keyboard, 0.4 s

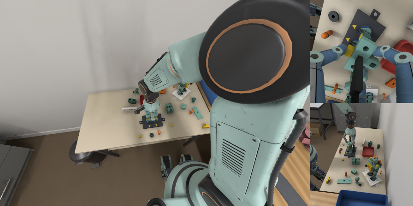R -20 583 288, 1 100 -3, -15 3 99, 49, tips 0 -38 147, 26 15 145, -25 15 146. Base. Camera 705, 0 85 53, 100 0 0

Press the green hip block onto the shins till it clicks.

> f6 w1 x15
